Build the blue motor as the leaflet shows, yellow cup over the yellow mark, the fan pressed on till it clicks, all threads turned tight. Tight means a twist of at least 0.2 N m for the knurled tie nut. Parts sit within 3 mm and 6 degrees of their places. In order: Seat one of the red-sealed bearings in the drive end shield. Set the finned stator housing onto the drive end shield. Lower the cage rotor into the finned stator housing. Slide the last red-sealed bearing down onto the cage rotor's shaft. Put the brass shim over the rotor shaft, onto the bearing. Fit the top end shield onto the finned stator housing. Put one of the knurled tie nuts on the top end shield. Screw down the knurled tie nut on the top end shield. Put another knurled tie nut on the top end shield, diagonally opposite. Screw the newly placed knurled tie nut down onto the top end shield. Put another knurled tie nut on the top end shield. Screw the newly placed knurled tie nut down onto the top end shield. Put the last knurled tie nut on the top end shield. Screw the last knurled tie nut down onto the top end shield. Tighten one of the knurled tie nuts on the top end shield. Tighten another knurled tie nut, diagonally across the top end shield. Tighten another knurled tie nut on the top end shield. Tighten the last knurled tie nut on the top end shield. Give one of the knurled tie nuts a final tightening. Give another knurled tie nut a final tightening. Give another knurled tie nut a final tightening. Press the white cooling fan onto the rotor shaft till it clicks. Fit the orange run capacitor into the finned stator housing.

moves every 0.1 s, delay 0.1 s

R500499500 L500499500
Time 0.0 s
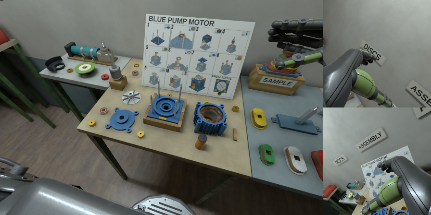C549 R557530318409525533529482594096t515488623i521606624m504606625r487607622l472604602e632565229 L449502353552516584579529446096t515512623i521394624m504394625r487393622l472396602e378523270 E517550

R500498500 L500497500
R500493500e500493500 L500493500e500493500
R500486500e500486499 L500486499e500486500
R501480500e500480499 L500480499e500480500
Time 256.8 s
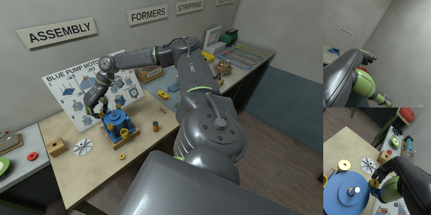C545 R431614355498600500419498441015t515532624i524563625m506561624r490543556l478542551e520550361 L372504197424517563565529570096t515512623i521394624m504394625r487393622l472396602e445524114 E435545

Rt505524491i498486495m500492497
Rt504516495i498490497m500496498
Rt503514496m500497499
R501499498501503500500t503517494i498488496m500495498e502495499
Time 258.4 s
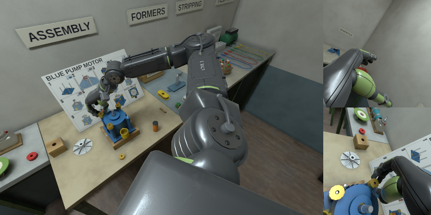C545 R431613355497600501400497496013t511533623i525563625m506560624r490543556l478542551e530547360 L373503197424517563565529570096t515512623i521394624m504394625r487393622l472396602e445523114 E435545

Rt495500500i499499500m502502501
R500499497t494498499i500500499m502505501
Rt496497499i500502499m502506500
Rt501491500i500508500m502511500r500499502l500499501
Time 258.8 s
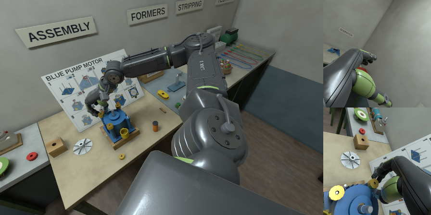C545 R431613355498600500400498496018t508530623i524564625m508563625r490543556l478542551e530547360 L372503197424517563565529570096t515512623i521394624m504394625r487393622l472396602e445523114 E435545

Rt505491501i500509500m500510500r500498506l501498505
Rt506494501i500504500m499505500r500499504l500499503
Rt505499501m498500500r501497504l501498505
R500496499m498498500r500498504l500500503
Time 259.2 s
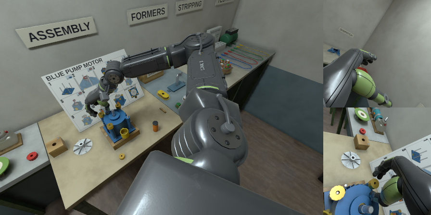C545 R431613355498600500400498496035t513522624i524572625m508572625r490541560l478541555e529547360 L372503197424517563565529570096t515512623i521394624m504394625r487393622l472396602e445523114 E435545

R501492499i500499500
R501489498r500500502l500500502
R501487499500500501500r500500502
R501490499r500501502
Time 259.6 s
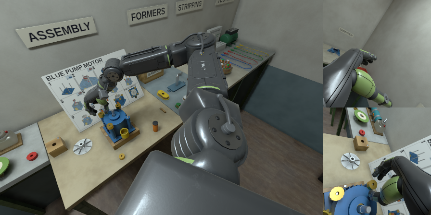C545 R431609354497600500400497496032t514523625i524571625m506571625r490539564l478540558e530546360 L372503197424517563565529570096t515512623i521394624m504394625r487393622l472396602e445523114 E435545

Rl501500501
hold
Rl501499501
Rt501499500i500501500m500501500
R501493499
R502485498501500501500
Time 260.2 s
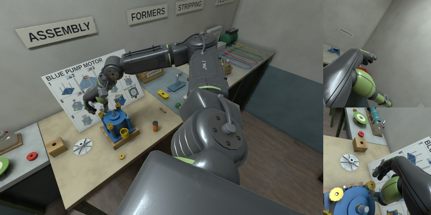C545 R431608354497600500400497496033t515523625i524571625m506571625r490540566l479539560e531546360 L372503197424517563565529570096t515512623i521394624m504394625r487393622l472396602e445523114 E435545

R508481490504500505500t500499500
R516483478507501509500
R526492466507501511500
R534505455505500511500
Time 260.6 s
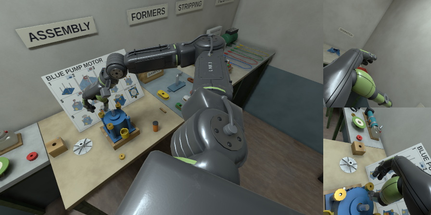C545 R435602350490599506401490496034t515522625i524571625m506572625r490540566l479539560e538548359 L372503197424517563565529570096t515512623i521394624m504394625r487393622l472396602e445523114 E435545

R535513450498499505500
R534516450491499497500
R527524459491500492500
R520534469495502492500
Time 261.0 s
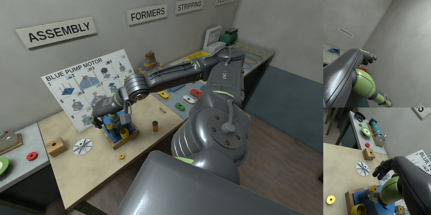C545 R449606330483598504402483496035t515522625i524571625m506572625r490540566l479539560e552555354 L372503197424516563565529570096t515512623i521394624m504394625r487393622l472396602e444523114 E435545

R512544481498503495500
R505552492
R502546498
R501532499
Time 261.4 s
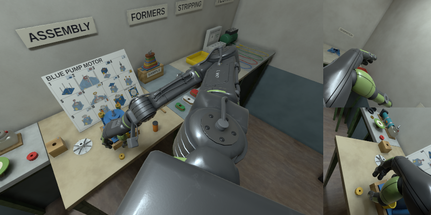C545 R455625321491600500400491500035t515522625i524571625m506572625r490540566l479539560e547554356 L372503197424516563565529570096t515512623i521394624m504394625r487393622l472396602e445523114 E435545

R500516500
R500505500
R500500500
hold
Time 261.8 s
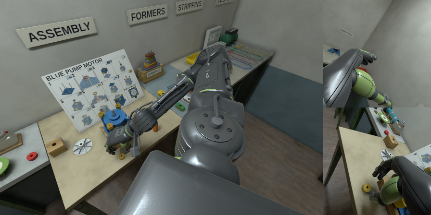C545 R455634321491600500400491500035t515522625i524571625m506572625r490540566l479539560e542555358 L372503197424517563565529570096t515512623i521394624m504394625r487393622l472396602e445523114 E435545

hold
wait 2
R499499501
hold
hold
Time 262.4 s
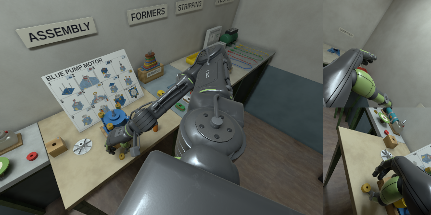C545 R455634321491600500400491500035t515522625i524571625m506572625r490540566l479539560e542555358 L372503197424516563565529570096t515512623i521394624m504394625r487393622l472396602e445523114 E435545

R500504500
R500510499
R501517499
R501521500e489507502
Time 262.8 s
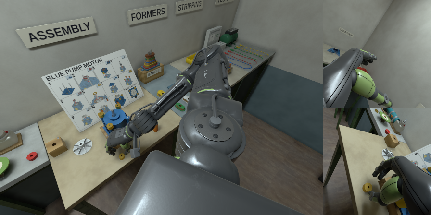C545 R455637321491600500400491500035t515522625i524571625m506572625r490540566l479539560e540555358 L372503197424516563565529570096t515512623i521394624m504394625r487393622l472396602e445523114 E435545

R500519499e492509502
R501513499
R501506499
R500501500
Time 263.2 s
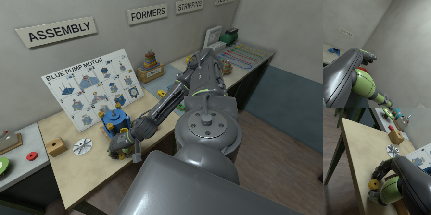C545 R455644321491600500400491500035t515522625i524571625m506572625r490540566l479539560e537558359 L372503197424517563565529570096t515512623i521394624m504394625r487393622l472396602e445523114 E435545

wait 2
Rt500506500i500496500m500496500
hold
Rt500506500i500496500m500496500
Rt500505500i500496500m500495500
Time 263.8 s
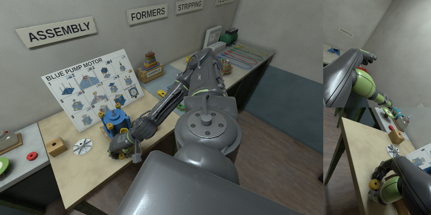C545 R455645321491600500400491500029t515525625i524569625m506569625r490540566l479539560e536558359 L372503197424516563565529570096t515512623i521394624m504394625r487393622l472396602e445523114 E435545

Rt500505500i500496500
Rt500505500i500496500m500495500
Rt500500499i500496500m500495500
Rt500502499i499500500m500499500
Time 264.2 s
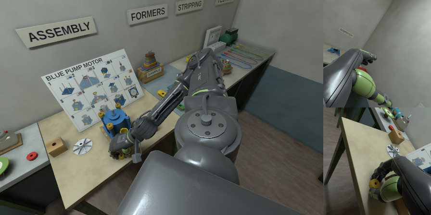C545 R455645321491600500400491500020t515530625i524564625m506564625r490540566l479539560e536558359 L372503197424516563565529570096t515512623i521394624m504394625r487393622l472396602e445523114 E435545

Rt501510497i499497499m500497498r500500499l500500499
Rt502520494i499494498m500495497r500500497l500500497
Rt502524492i499491497m500491496l501500497
Rt501521493i499490497r500500497
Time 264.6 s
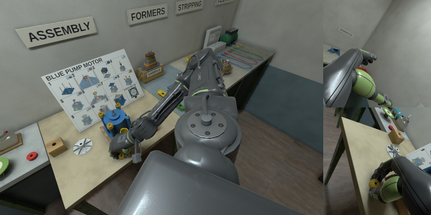C545 R455645321491600500400491500018t516531624i524564625m506564625r490540565l479539559e536558359 L372503197424516563565529570096t515512623i521394624m504394625r487393622l472396602e445523114 E435545

Rm499490496r500500497l501501497
Ri498490497
Rr500500497
Rr500500497l500500498
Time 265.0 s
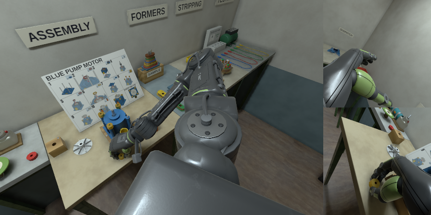C545 R455645321491600500400491500016t515532624i524564625m506564625r490540561l479540555e536558359 L372503197424516563565529570096t515512623i521394624m504394625r487393622l472396602e445523114 E435545

hold
Rr500501497l500500498
hold
hold
Rr500501499l500501499
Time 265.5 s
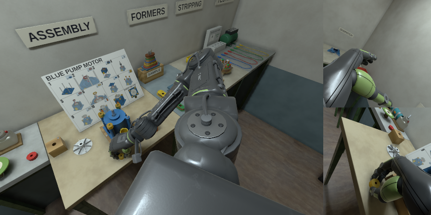C545 R455645321491600500400491500016t515532624i524564625m506564625r490541557l479541552e536558359 L372503197424516563565529570096t515512623i521394624m504394625r487393622l472396602e445523114 E435545

hold
hold
Rr499501499l500501499
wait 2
R501491499
R501481500
R500467501
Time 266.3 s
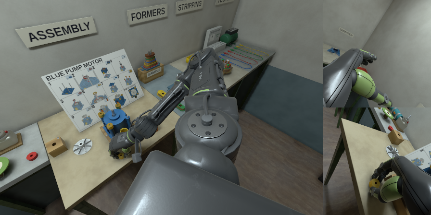C545 R455642321491600500400491500016t515532624i524564625m506564625r490542556l478542551e537558359 L372503197424517563565529570096t515512623i521394624m504394625r487393622l472396602e445523114 E435545

R500456501500498499500
R501458503500491499500
R501465506500484499500
R501475508500479499500
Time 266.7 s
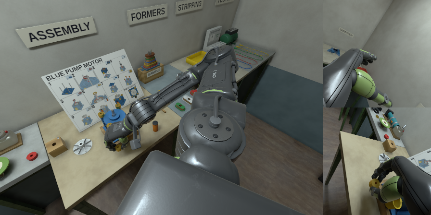C545 R455626322492600500401492491016t515532624i524564625m506564625r490542556l478542551e547555356 L372503197424516563565529570096t515512623i521394624m504394625r487393622l472396602e445523114 E435545

R502485509501476499500
R501491510501475499500t501519494r500501500
R501492510501474499500
R502491511501470499500
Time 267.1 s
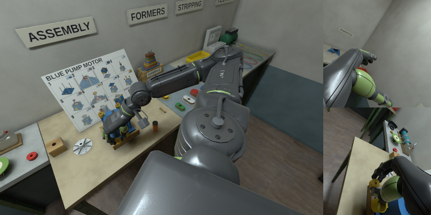C545 R456619327493600499412494454016t515532624i524564625m506564625r490543556l478542551e550554355 L372503197424516563565529570096t515512623i521394624m504394625r487393622l472396602e445523114 E435545

R503491512501467499500
R502490513501464499500
R502488515501459499500
R503487517501456499500
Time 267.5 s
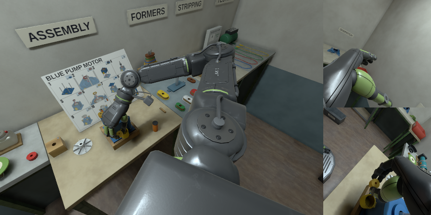C545 R457614333495600499448496415016t515532624i524564625m506564625r490543556l478542551e541553358 L372503197424516563565529570096t515512623i521394624m504394625r487393622l472396602e445523114 E435545

R503488517501455499500e460491510 Le500500499
R503488517501455498500
R503487518501455498500
R504489517501455498500
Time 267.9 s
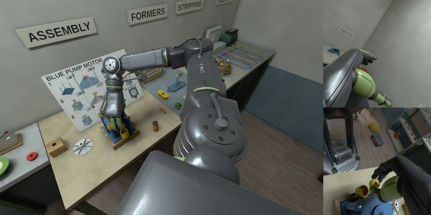C545 R458609341497600498512498401016t515532624i524564625m506564625r490543556l478542551e525550361 L372503197424517563565529570096t515512623i521394624m504394625r487393622l472396602e445523114 E435545

R504489517500455498500e462491500
R504489518499455497500
R504488518499455497500
R504494516499460497500
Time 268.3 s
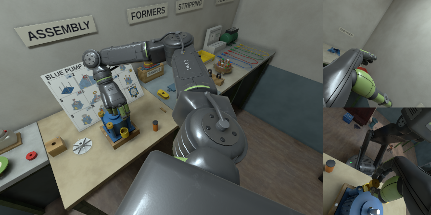C545 R459604348501600496571496430016t515532624i524564625m506564625r490543556l478542551e510546361 L372502197424517563565529570096t515512623i521394624m504394625r487393622l472396602e445522114 E435545

R504503513499467497500
R503510509499478498500
R502512504499489499500
R502509501500496500500
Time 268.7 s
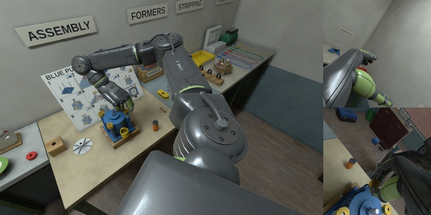C545 R460606352505600495590493458016t515532624i524564625m506564625r490543556l478542551e506546360 L372502197424517563565529570096t515512623i521394624m504394625r487393622l472396602e446522114 E435545

R501504500
Rt500519494i498489497
hold
hold
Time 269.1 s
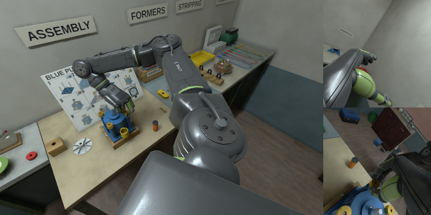C545 R460608352505600495591493459016t514532624i523563625m506564625r490543556l478542551e505547360 L372502197424517563565529570096t515512623i521394624m504394625r487393622l472396602e445522114 E435545

hold
R501500500501500500500
R501502500
R500504499
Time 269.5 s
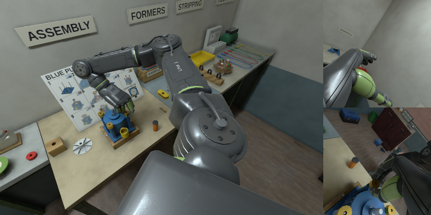C545 R460609353505600496591494459016t514532624i523563625m506564625r490543556l478542551e505548360 L372502197424517563565529570096t515512623i521394624m504394625r487393622l472396602e445522114 E435545

R500505499
R501505500
R501503500
R501502499
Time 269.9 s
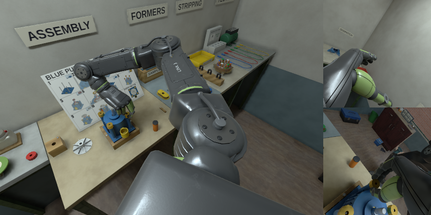C545 R460611353505600496591494459016t514532624i523563625m506564625r490543556l478542551e504548360 L372502197424517563565529570096t515512623i521394624m504394625r487393622l472396602e445522114 E435545

hold
hold
R500499499500502500500
R501500499500511500500t503519493i499490496
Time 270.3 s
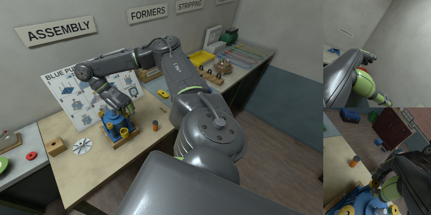C545 R460612353505600496591494459016t514532624i523563625m506564625r490543556l478542551e504549360 L372502197424517563565529570096t515512623i521394624m504394625r487393622l472396602e445522114 E435545

R501500499499524501500
R501500499499539501500
R502500499500549500500e527503503
R502500499500554500500
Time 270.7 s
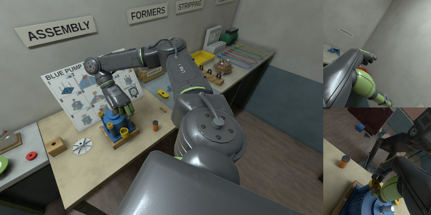C545 R460612353503600493565493424016t515532624i524563625m506563625r490543556l478542551e509550360 L372502197424517563565529570096t515512623i521394624m504394625r487393622l472396602e445522114 E435545

R501500499500556500500
R501499499500555501500
R501499499500555501500
R501500499500555501500
